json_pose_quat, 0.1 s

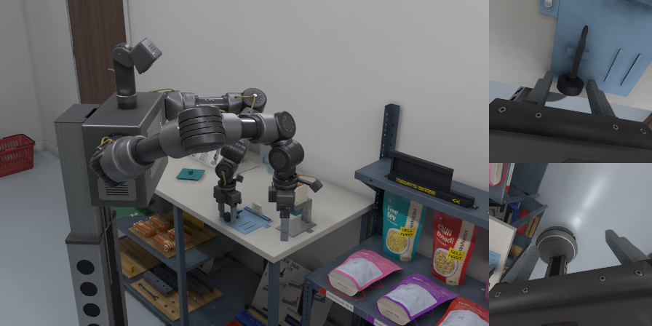R 550 -314 1105, 0 0 -100, 0 -100 0, 110. L 345 188 841, 0 -1 -100, 72 -69 0, 56. Base. Camera 516 -1604 1854, -5 92 -40, 100 6 0
{"right": {"position": [0.550, -0.314, 1.105], "rotation": [0.000, -1.000, 0.000, 0.000], "gripper": 0.110}, "left": {"position": [0.345, 0.188, 0.841], "rotation": [0.002, 0.920, 0.392, -0.002], "gripper": 0.056}, "base": [0.000, 0.000, 0.000]}

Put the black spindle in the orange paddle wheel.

{"left": {"gripper": 0.018}}
